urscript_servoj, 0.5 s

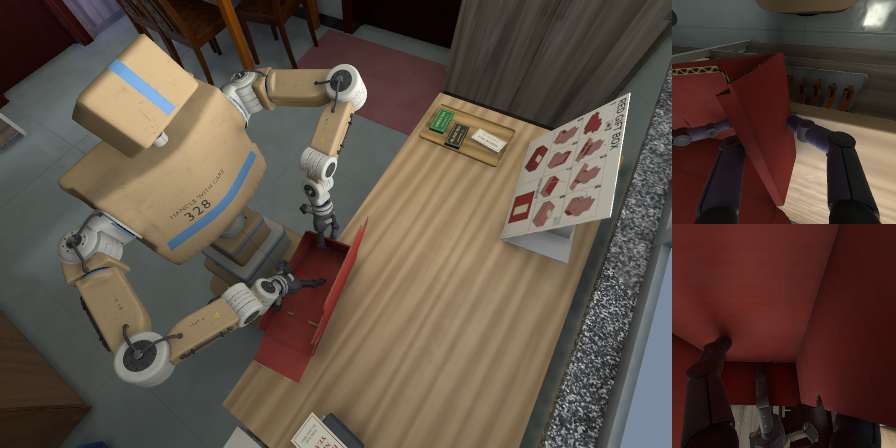R joints 89 24 -104 101 -41 6 -20, 360 -16 18, -7 58 -81, -99 -12 1, 122, tips 0 -70 147, 0 68 148. L joints 105 23 -117 117 -49 -14 95, 387 102 23, 24 -28 -93, -5 95 -30, 3, tips 0 10 143, 0 -10 145. Torso joints 415. Base. Camera 701 -179 962, -32 33 -89, 83 54 -10
servoj([1.5511, 0.4183, -1.8224, 1.7656, -0.7193, 0.1100, -0.3508]) # right
rq_move(8) # right
set_thumb([0.000, -0.070, 0.147]) # right
set_index([0.000, 0.068, 0.148]) # right
servoj([1.8299, 0.3978, -2.0402, 2.0447, -0.8505, -0.2469, 1.6505]) # left
rq_move(249) # left
set_thumb([0.000, 0.010, 0.143]) # left
set_index([0.000, -0.010, 0.145]) # left
set_torso([0.415])
set_base([0.000, 0.000, 0.0000])

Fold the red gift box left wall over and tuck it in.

servoj([1.5390, 0.2053, -1.8171, 1.6549, -0.7063, 0.0669, -0.2529]) # right
rq_move(13) # right
set_thumb([0.000, -0.072, 0.146]) # right
set_index([0.000, 0.071, 0.146]) # right
servoj([1.8276, 0.3991, -2.0407, 2.0443, -0.8468, -0.2476, 1.6464]) # left
rq_move(255) # left
set_thumb([0.000, -0.009, 0.133]) # left
set_index([0.000, 0.021, 0.125]) # left
set_base([0.000, 0.000, 0.0003])
